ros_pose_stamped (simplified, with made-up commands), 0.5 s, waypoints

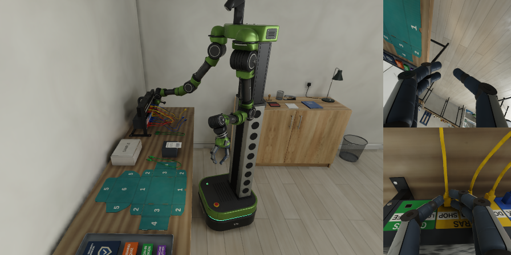R 556 -638 866, 24 -5 -97, 20 98 0, 9, tips 0 -14 145, 12 11 146, -12 13 147. L 281 427 961, 33 34 -88, -94 6 -33, 22, tips 0 20 146, 12 -19 147, -12 -19 147. Base. Camera 663 1357 1706, -21 -86 -46, -97 24 -1
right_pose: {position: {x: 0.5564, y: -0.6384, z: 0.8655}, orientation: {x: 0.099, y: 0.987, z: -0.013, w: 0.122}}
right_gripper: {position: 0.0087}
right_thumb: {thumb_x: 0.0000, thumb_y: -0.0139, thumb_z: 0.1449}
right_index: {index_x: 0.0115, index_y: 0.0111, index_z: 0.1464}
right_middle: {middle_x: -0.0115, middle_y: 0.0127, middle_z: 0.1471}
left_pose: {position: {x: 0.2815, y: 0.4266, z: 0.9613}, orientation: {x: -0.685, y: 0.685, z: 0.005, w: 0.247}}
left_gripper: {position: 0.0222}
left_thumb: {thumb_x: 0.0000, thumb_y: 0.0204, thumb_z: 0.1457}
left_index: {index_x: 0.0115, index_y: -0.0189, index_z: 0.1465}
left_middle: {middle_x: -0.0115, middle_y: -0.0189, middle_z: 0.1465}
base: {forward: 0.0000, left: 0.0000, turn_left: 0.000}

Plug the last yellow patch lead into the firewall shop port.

right_pose: {position: {x: 0.5577, y: -0.6386, z: 0.8662}, orientation: {x: 0.098, y: 0.987, z: -0.013, w: 0.125}}
right_gripper: {position: 0.0235}
right_thumb: {thumb_x: 0.0000, thumb_y: -0.0205, thumb_z: 0.1454}
right_index: {index_x: 0.0115, index_y: 0.0194, index_z: 0.1464}
right_middle: {middle_x: -0.0115, middle_y: 0.0197, middle_z: 0.1461}
left_pose: {position: {x: 0.2813, y: 0.4265, z: 0.9614}, orientation: {x: -0.685, y: 0.685, z: 0.004, w: 0.247}}
left_gripper: {position: 0.0218}
left_thumb: {thumb_x: 0.0000, thumb_y: 0.0200, thumb_z: 0.1458}
left_index: {index_x: 0.0115, index_y: -0.0187, index_z: 0.1468}
left_middle: {middle_x: -0.0115, middle_y: -0.0187, middle_z: 0.1468}
base: {forward: 0.0001, left: 0.0000, turn_left: 0.000}
